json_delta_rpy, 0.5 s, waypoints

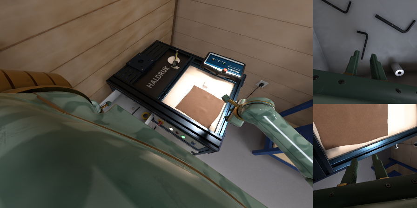R 479 -149 1023, 43 0 -91, 90 -2 43, 33. L 96 472 826, 0 0 -100, -30 -95 0, 26. Base. Head 34 60. Camera 79 38 1520, 41 28 -87, 57 -82 0

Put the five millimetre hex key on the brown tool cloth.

{"right": {"position": {"x": 0.1, "y": -0.1, "z": -0.3}}, "left": {"position": {"x": 4.3, "y": -1.2, "z": -55.2}, "rotation": {"roll": 0.0, "pitch": 0.1, "yaw": 0.4}}, "base": {"forward": 0.2, "left": -0.2, "turn_left": 0.0}}
